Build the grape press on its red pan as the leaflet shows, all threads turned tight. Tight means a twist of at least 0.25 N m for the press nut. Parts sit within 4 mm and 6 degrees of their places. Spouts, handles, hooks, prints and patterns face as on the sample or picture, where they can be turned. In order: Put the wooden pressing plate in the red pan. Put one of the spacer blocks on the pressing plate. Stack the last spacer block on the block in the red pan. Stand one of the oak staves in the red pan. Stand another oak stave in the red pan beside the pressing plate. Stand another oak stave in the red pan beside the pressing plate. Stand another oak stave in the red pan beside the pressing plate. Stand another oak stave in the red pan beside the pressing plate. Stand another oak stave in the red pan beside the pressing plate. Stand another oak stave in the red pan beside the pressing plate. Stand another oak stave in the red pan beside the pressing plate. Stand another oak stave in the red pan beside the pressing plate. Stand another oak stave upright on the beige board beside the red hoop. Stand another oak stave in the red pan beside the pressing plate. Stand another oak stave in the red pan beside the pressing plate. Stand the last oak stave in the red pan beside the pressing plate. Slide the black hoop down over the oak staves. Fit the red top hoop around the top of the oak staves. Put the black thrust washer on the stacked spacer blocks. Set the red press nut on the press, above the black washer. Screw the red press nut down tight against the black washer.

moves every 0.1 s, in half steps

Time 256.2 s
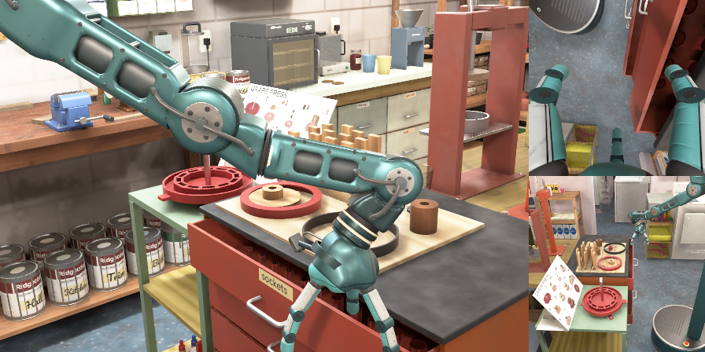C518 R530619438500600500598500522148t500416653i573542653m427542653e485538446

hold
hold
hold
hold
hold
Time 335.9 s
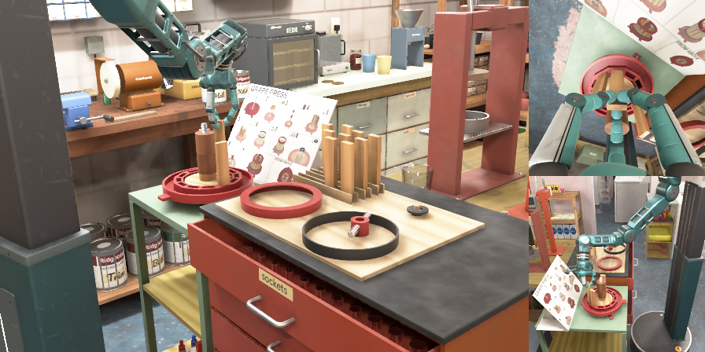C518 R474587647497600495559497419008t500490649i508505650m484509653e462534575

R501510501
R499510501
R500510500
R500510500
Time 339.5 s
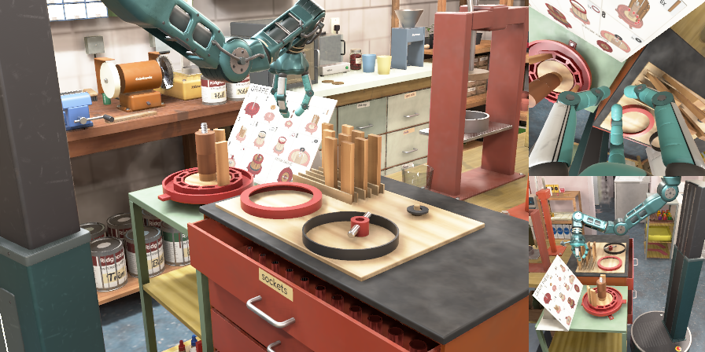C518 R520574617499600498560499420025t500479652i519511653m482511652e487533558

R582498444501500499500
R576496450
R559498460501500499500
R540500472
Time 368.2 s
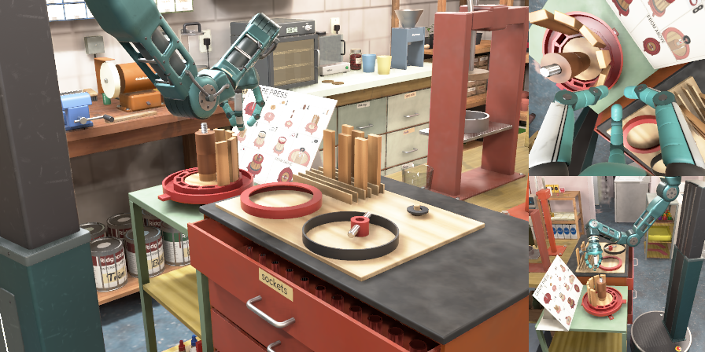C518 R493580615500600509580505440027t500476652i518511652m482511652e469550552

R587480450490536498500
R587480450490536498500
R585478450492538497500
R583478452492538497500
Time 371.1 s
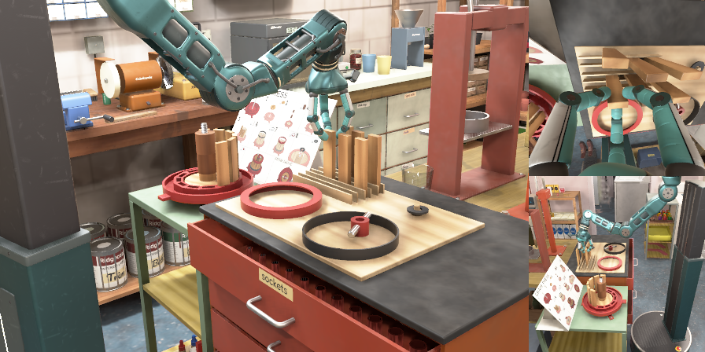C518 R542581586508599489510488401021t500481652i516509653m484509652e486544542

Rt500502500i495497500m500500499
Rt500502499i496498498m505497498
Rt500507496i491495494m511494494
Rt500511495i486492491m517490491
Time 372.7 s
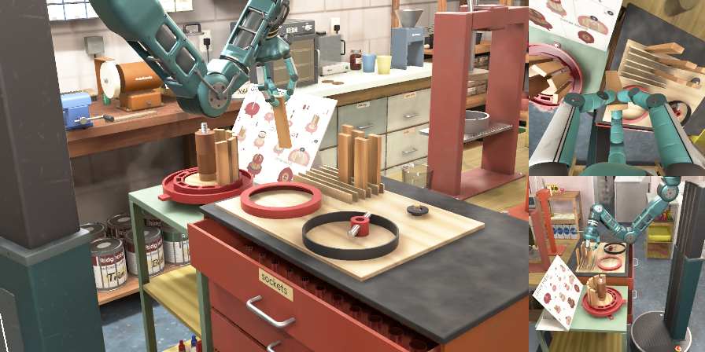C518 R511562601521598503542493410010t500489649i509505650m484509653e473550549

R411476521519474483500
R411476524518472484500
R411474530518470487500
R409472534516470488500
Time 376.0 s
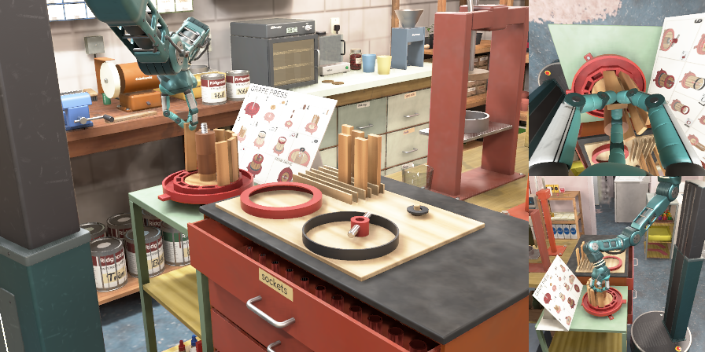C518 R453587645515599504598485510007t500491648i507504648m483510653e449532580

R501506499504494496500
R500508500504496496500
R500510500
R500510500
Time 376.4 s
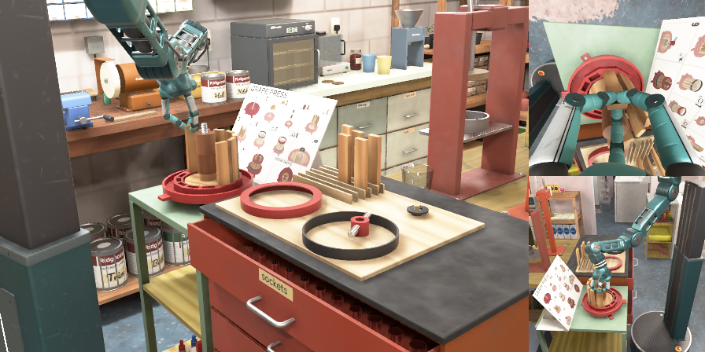C518 R453588645517598507598482513007t500491648i507504648m483510653e449534579

R500510500
R501510499
R500510500
R500510500
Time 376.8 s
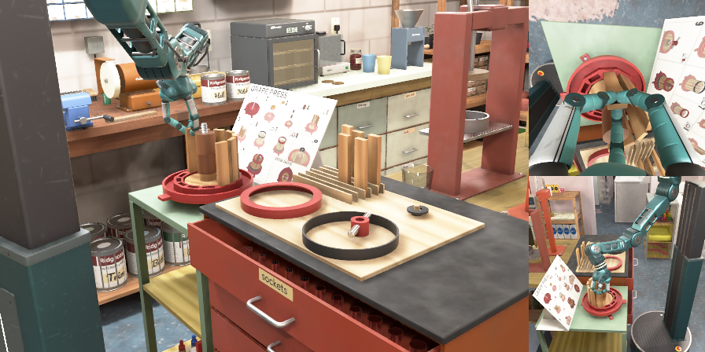C518 R453590645517598507598482513007t500491648i507504648m483510653e449534578

R500510500
R500510500
R500510500
R500504500
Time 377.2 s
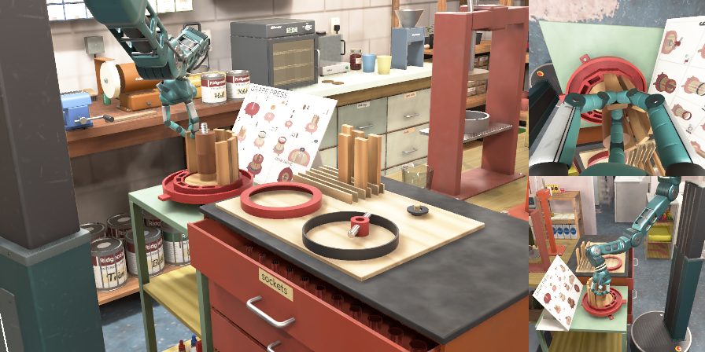C518 R453593645517598507598482513007t500491648i507504648m483510653e449534578

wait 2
R500504500i492496496
R500506500t500501499i495497497m516491491
Rt500494502i503502501m507496496
Rt500488504i511507504m499500499
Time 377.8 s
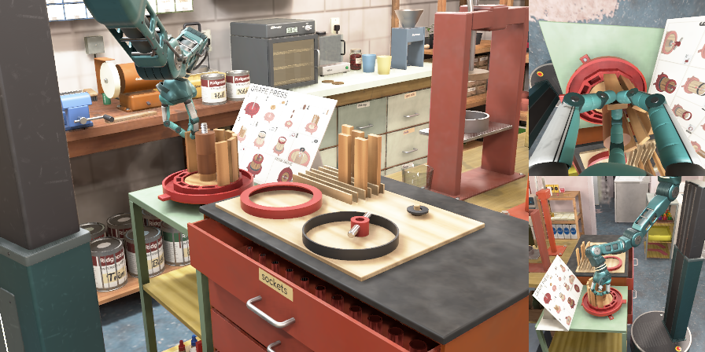C518 R453593645517598507598482513009t500490648i507504648m483510653e448534578

Rt500487504i513508504m497502500
R503500500t500489503i512507504
R503480500t500495501
R500458500500502500500t500499500i502501500
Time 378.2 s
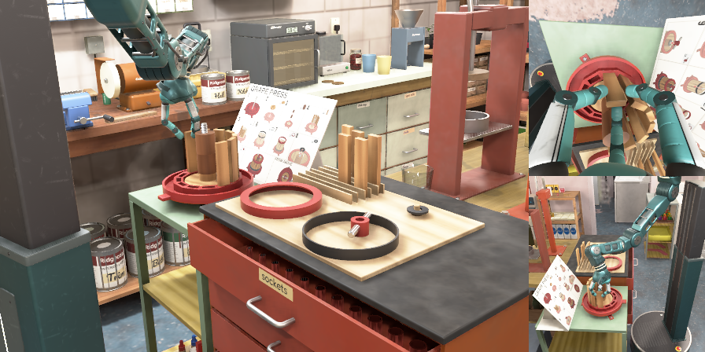C518 R453591645517598507598482513031t500475653i521512653m480511653e449535578

R501432499501512501500t500501500
R506418495504524504500
R524432481510528505500t500501500i499500500
R541458468514530504500
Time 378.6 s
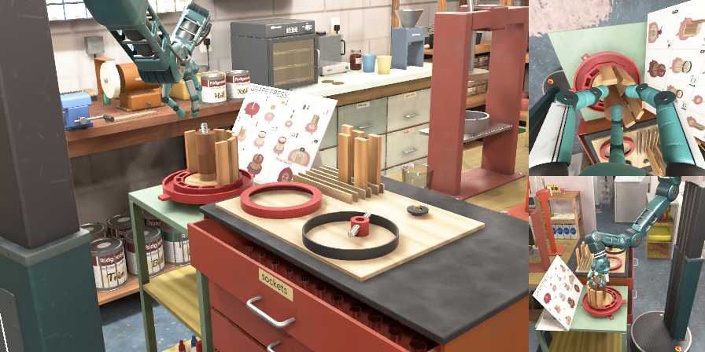C518 R455577644516598509599484498030t500477653i520512652m480512653e450536576

R562478455517532501500
R576488444515532502500
R582494439514532504500
R584494437511534503500
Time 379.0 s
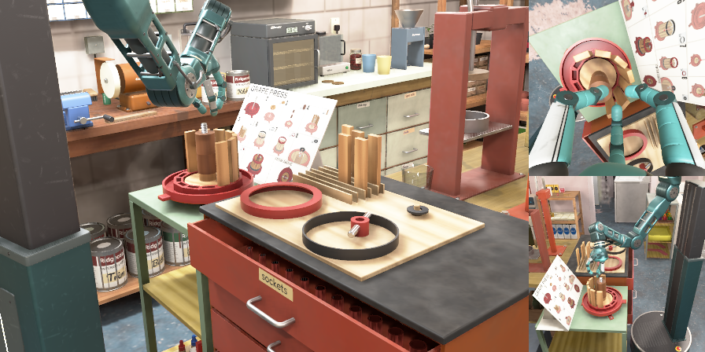C518 R473573631517597517595489470029t500477653i520512652m480512653e457547564

R587494438508534503500
R587494438506536503500
R587494438503536506500
R587494438501534507500
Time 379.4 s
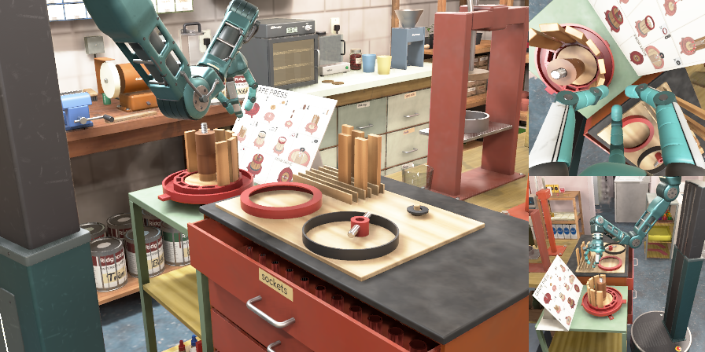C518 R489572619518597517586493449029t500477653i520512652m480512653e464551554

R588494436500534506500
R589492438498536507500
R588492439497536508500
R586492440495534510500
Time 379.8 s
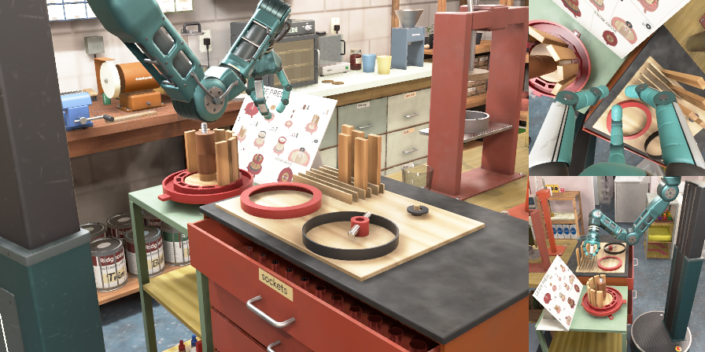C518 R510570604515598511567498426029t500477653i520512652m480512653e472551548

R584494440494534511500
R582494442495534513500
R582494442495534513500
R585492442494534511500
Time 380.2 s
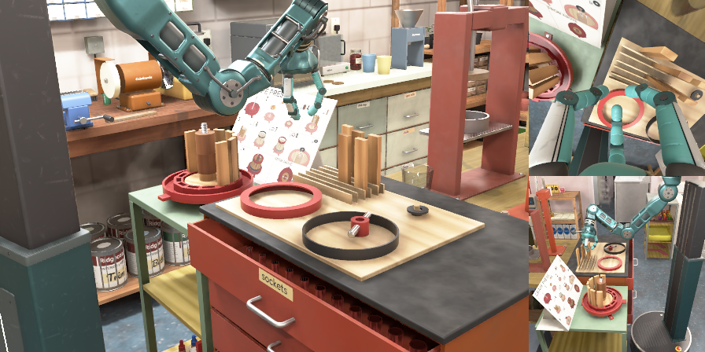C518 R528569591507600504547500411029t500477653i520512652m480512653e483547543

R585492439495534510500
R585494439497536508500
R579502444497536506500
R569510451498534504500
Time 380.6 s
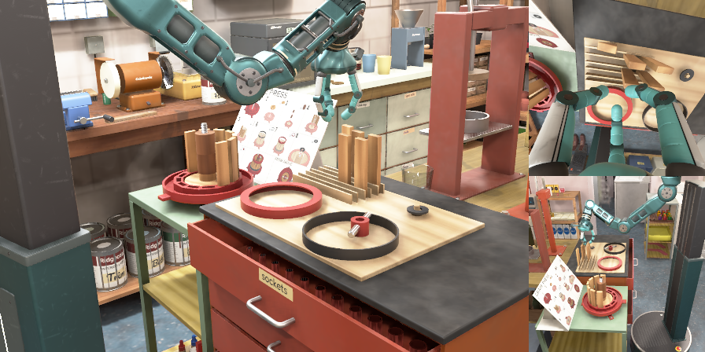C518 R545569578501600501522500402029t500477653i520512652m480512653e493541538

R544522468498526504500
R519530485499518501500
R504522496499510499500
R500508500
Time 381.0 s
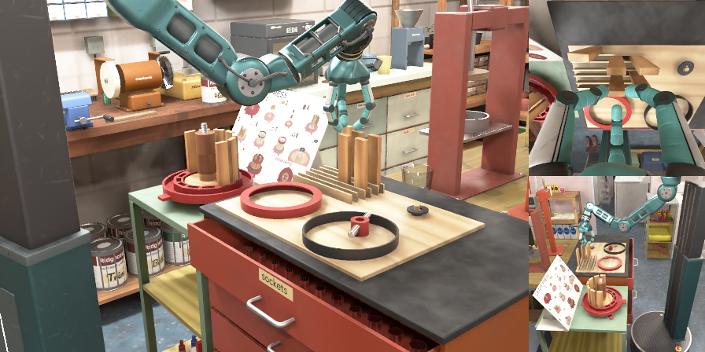C518 R550573575500600500510500400029t500477653i520512652m480512653e495540535

hold
hold
R500514500
R500530500
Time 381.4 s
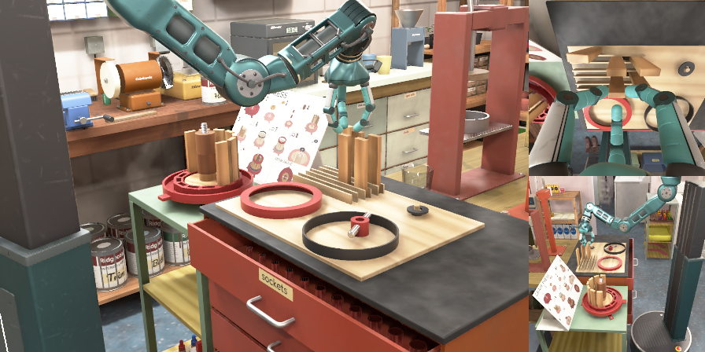C518 R550576575500600500510500401029t500477653i520512652m480512653e494541535

R499536501
R500532500
R500520500
hold
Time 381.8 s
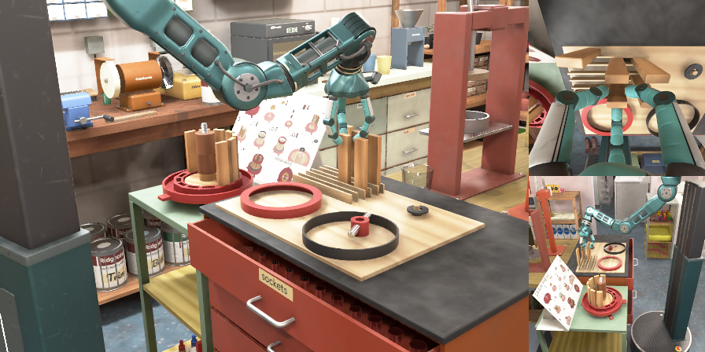C518 R550581575500600500510500401029t500477653i520512652m480512653e493542534

hold
R500500500
Rt500503500i498499500m503498500
Rt500505500i496498500m505497500
Rt500505500i496498500
Rt500505500i496498500m505497500
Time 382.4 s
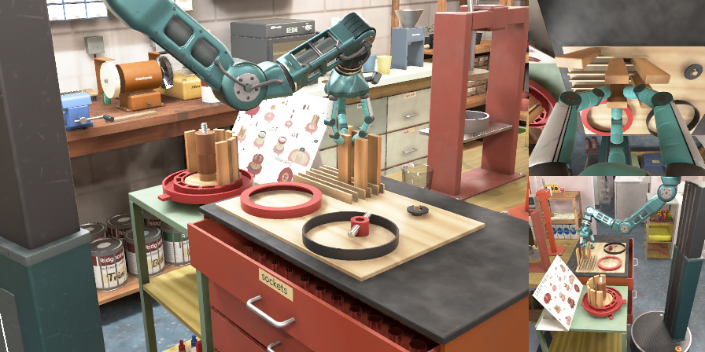C518 R550581575500600500510500401021t500481653i517510652m484509653e493542534

Rt500505500i496498500m505497500
Rt500501500i498499500m501500500
Rt500504498i494496497m507496496
Rt500509495i488493493m514492492
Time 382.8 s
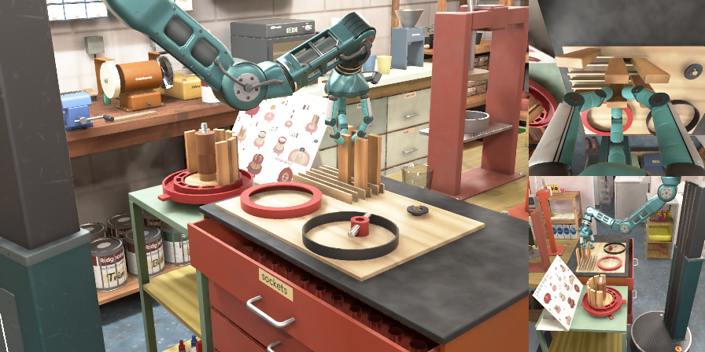C518 R550581575500600500510500401017t500484653i515509653m485509653e493542534

R500498500t500513493i484491490m518489488
R500482500t500511494i487493492
R499462501i490495495m517490490
R490440504500496500500t500507497i492496496
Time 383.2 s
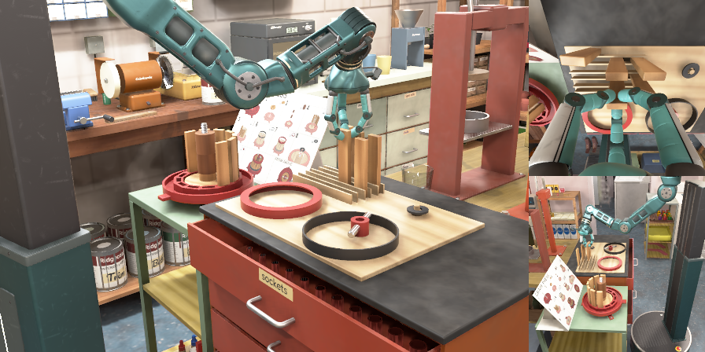C518 R550579575500600500510500401010t500489650i510506650m485509652e493542535

R476434509499490501500i492496496m518489490
R445460523499486501500t500507496i490494494
R412498534499484501500
R395518539499484501500
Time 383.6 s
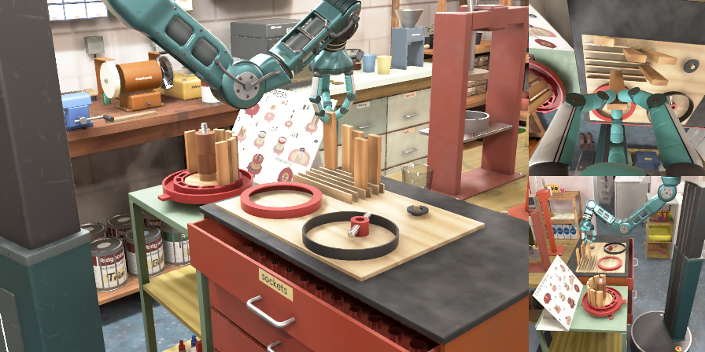C518 R539569579500600499519499402010t500489650i509505650m484509653e490544538

R395518539499486501500
R398518539499486501500
R399520538497484503500
R399520538498484504500
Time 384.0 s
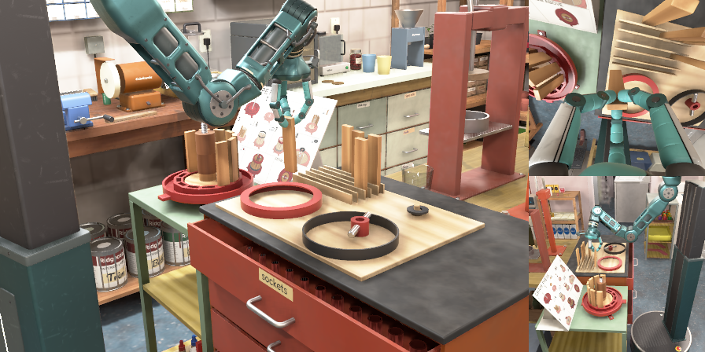C518 R516573588500600498530498405009t500490649i509505650m484509653e477552540

R399518538500484503500
R398518539500484503500
R396518537499484501500
R396518537499484501500
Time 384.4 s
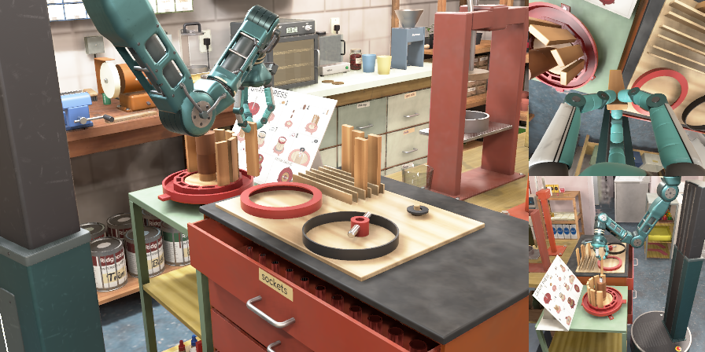C518 R494577596499600497541497409009t500490649i509505650m484509653e465557542

R399518538500486503500
R399518538500484503500
R401518536500484503500
R403516536500486503500
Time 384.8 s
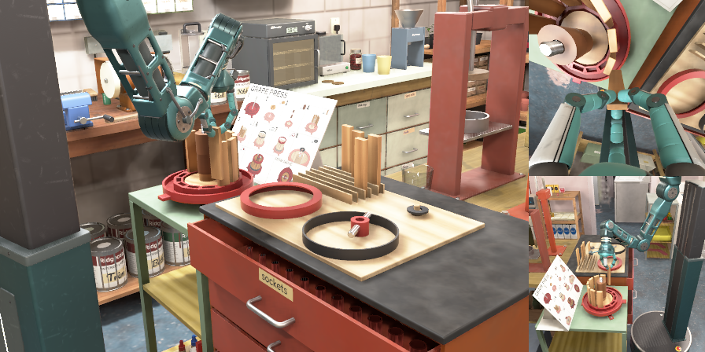C518 R472581604499600496552497415009t500490649i509505650m484509653e455559544

R409518534500486503500
R434522525499490501500
R461524514500494500500
R484514506501498501500
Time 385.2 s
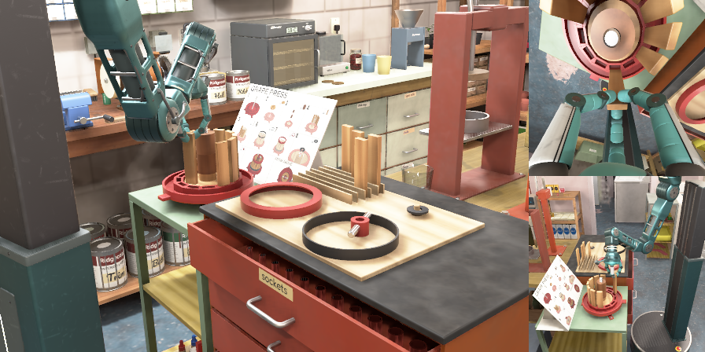C518 R457586610499600495558497419009t500490649i509505650m484509653e448560544

hold
hold
R501500499
hold
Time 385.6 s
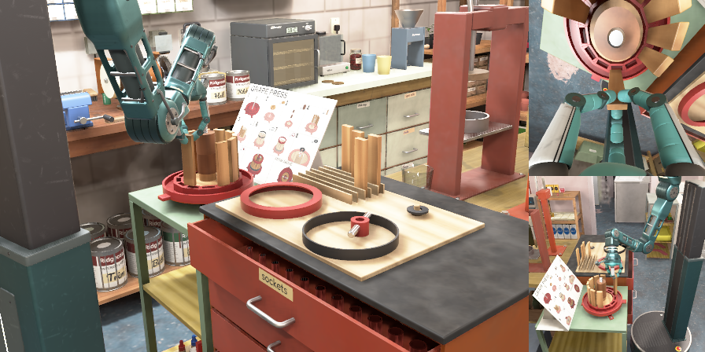C518 R457586610498600495558497419009t500490649i509505650m484509653e448560544

hold
hold
hold
R501500501
R503502506496498498500
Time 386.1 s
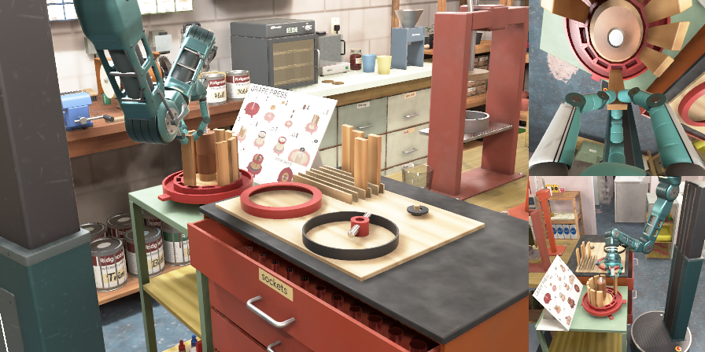C518 R457586610498600495558498419009t500490649i509505650m484509653e448560544

R504504510
R504504513496498498500
R502504511496500498500
R501506507496500498500
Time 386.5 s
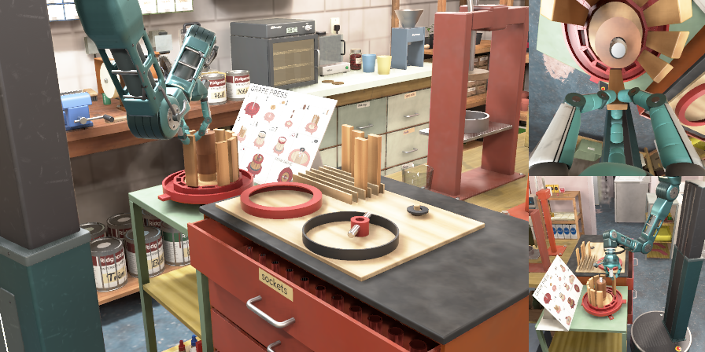C518 R458587612499600492559494420009t500490649i509505650m484509653e449559547

R501508504
R501510501
R501510499
R501512499
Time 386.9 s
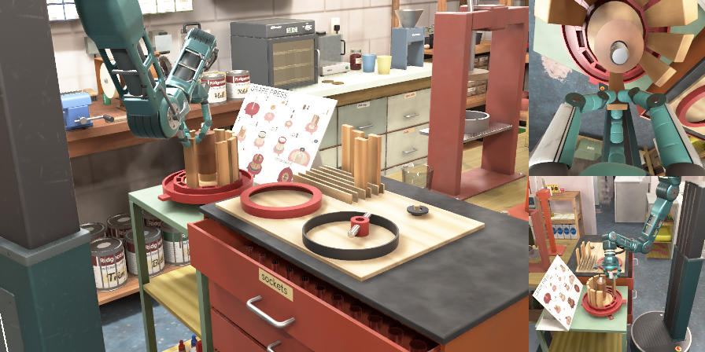C518 R458589612499600491559493420009t500490649i509505650m484509653e449559547

R500512500
R500512500
R500512500
R500512500
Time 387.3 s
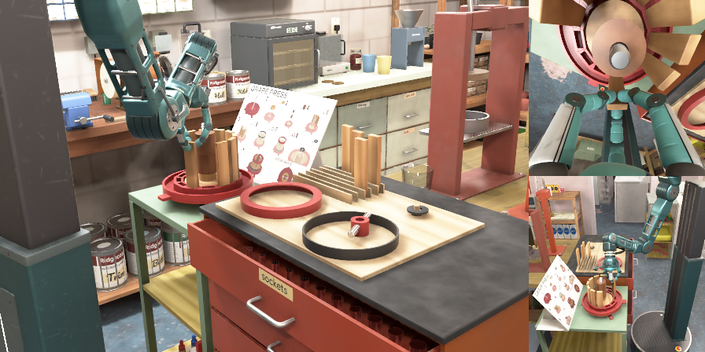C518 R458592612499600491559493420009t500490649i509505650m484509653e449559546

R500508500
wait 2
R500500500t500506497m518490490
R500502500t500502499i495497497m514492493
Rt500495501i503502500m505497497
Rt500490503i508505503m499501499
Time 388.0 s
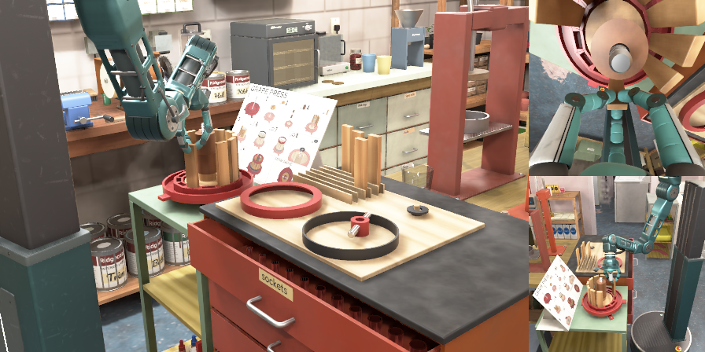C518 R458593612499600491559493420011t500489650i510506649m484509653e448560546

Rt500490503i509505503m498501499
R500498500t500492502i508505503m498501500
R500480500t500497501
R500456500i501501500
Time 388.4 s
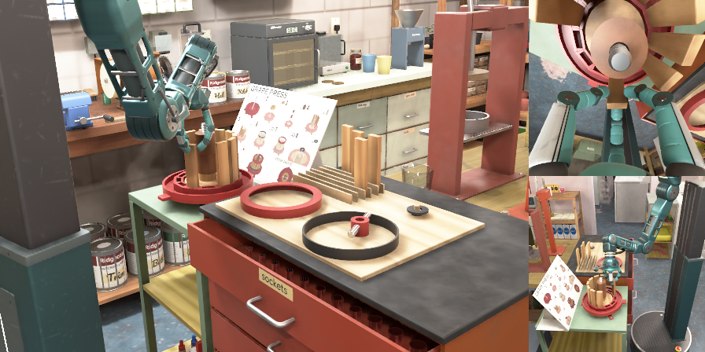C518 R458592612499600491559493420026t500478653i519511653m482510652e448559546

R504428499501500499500t500501500
R516412494i499499500
R550432484504500499500
R585466474507500499500
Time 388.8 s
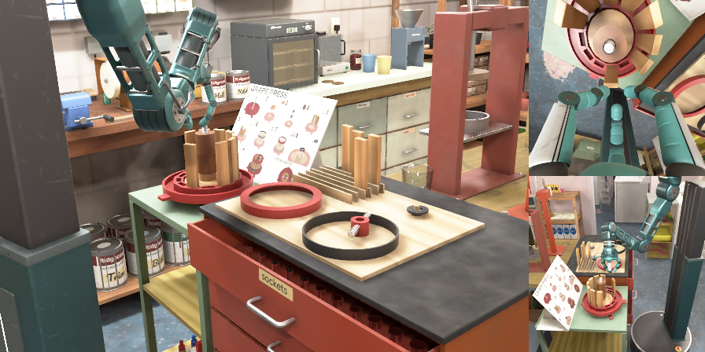C518 R463576611500600493559494419026t500479653i519511653m482511652e453556551

R605488467509500498500
R611494464509500495500
R608498464509500492500
R606500465509500489500
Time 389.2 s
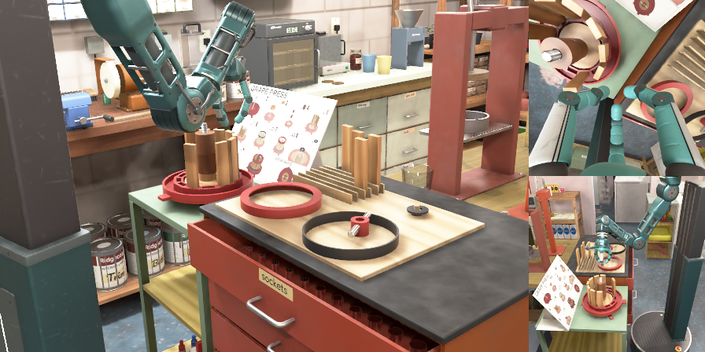C518 R483575605503600499559498419025t500479653i518511653m482511652e462556547

R605500467509500489500
R606498465509500489500
R606498465506500489500
R606498465505500490500
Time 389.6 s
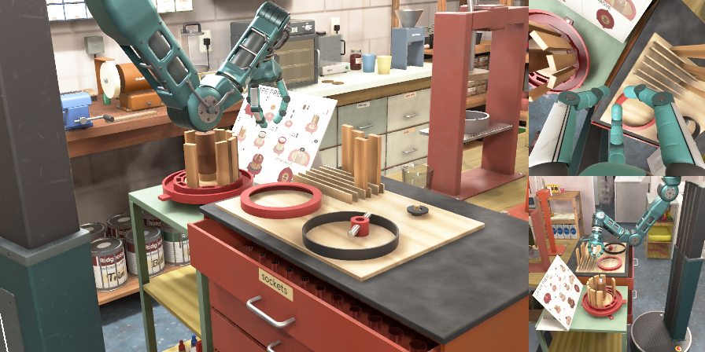C518 R509574597511599506559499419025t500479653i518511653m482511652e472554542

R606498465500500494500
R608498467497500500500
R609498468492500510500
R609498468489500515500
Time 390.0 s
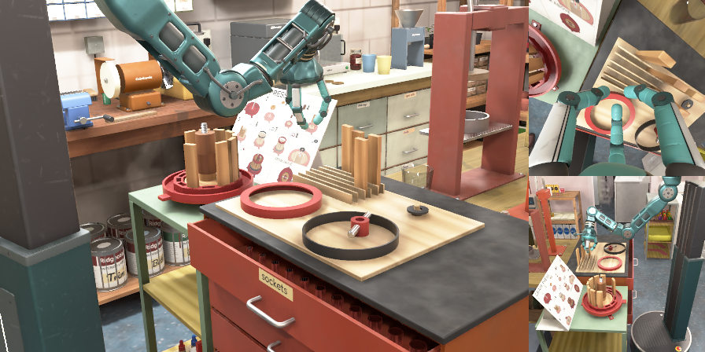C518 R532574589510599505559498419025t500479653i518511653m482511652e486545542

R605498470492500515500
R598498471495500513500
R575498475
R550498481499500501500
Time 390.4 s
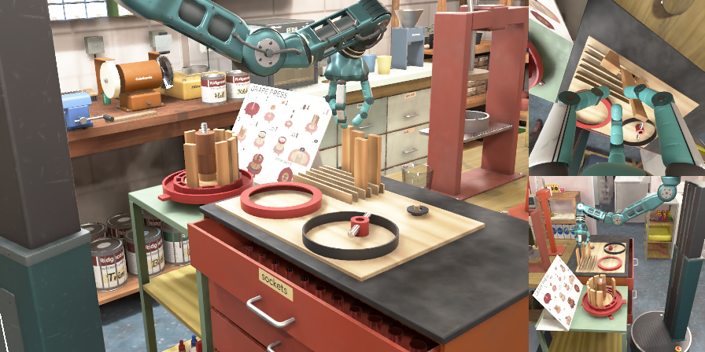C518 R553573583500600500559500419025t500479653i518511653m482511652e503527542

R524502491499500501500
hold
hold
hold
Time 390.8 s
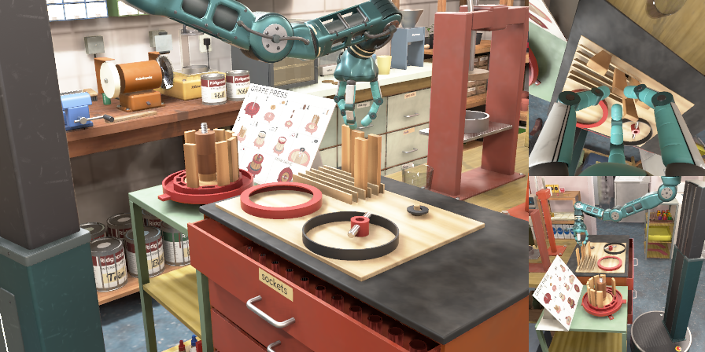C518 R556574582500600500559500419025t500479653i518511653m482511652e506522542

R500514500
R499528499
R499536499
R500534500
